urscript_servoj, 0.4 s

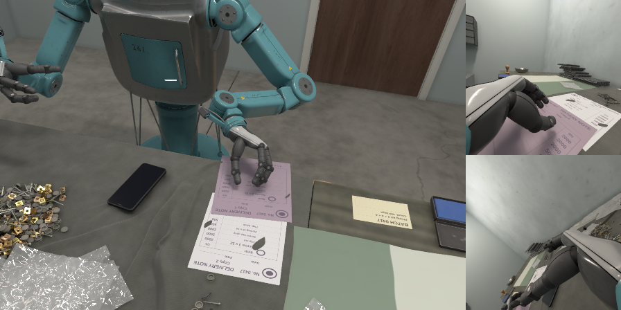R joints 46 19 -6 110 85 -57 52, 584 -79 951, -15 99 3, 99 15 2, 96, tips 15 -12 123, 21 106 124, 4 106 125. L joints 25 49 -24 127 -26 -88 129, 582 398 774, 82 9 -57, -11 -94 -31, 30, tips 15 -25 124, 21 -69 125, 4 -70 125. Torso joints 106. Camera 1241 501 1396, -75 -16 -64, -24 97 4
servoj([0.8057, 0.3395, -0.1103, 1.9262, 1.4861, -0.9891, 0.9096]) # right
rq_move(0) # right
set_thumb([0.015, -0.012, 0.123]) # right
set_index([0.021, 0.106, 0.124]) # right
set_middle([0.004, 0.106, 0.125]) # right
servoj([0.4421, 0.8570, -0.4210, 2.2202, -0.4500, -1.5436, 2.2477]) # left
rq_move(176) # left
set_thumb([0.015, -0.025, 0.124]) # left
set_index([0.021, -0.069, 0.125]) # left
set_middle([0.004, -0.070, 0.125]) # left
set_torso([0.106])

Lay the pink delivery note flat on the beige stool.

servoj([0.8046, 0.3392, -0.1108, 1.9261, 1.4853, -0.9886, 0.9094]) # right
servoj([0.1835, 1.0500, -0.4916, 2.3895, -0.7330, -1.5699, 2.2696]) # left
rq_move(175) # left
